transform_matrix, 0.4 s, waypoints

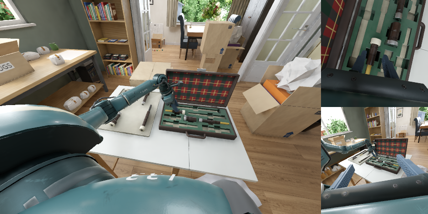R 296 -319 341, 50 86 -7, 86 -50 6, 110. L 578 204 77, 20 -45 -87, -91 -41 0, 41. Base. Head 30 43. Camera 101 41 540, 63 37 -68, 50 -86 0
right matrix: -0.013 0.864 0.504 0.296 0.088 -0.501 0.861 -0.319 0.996 0.055 -0.069 0.341; gripper: 0.110
left matrix: 0.357 -0.913 0.197 0.578 -0.794 -0.408 -0.451 0.204 0.493 0.004 -0.870 0.077; gripper: 0.041
base: 0.000 0.000 0.000
head: 0.526 0.750

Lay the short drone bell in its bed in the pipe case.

right matrix: -0.013 0.864 0.504 0.296 0.088 -0.501 0.861 -0.319 0.996 0.055 -0.070 0.341
left matrix: 0.560 -0.761 0.327 0.547 -0.656 -0.648 -0.386 0.236 0.506 0.002 -0.863 0.100; gripper: 0.042
head: 0.510 0.749
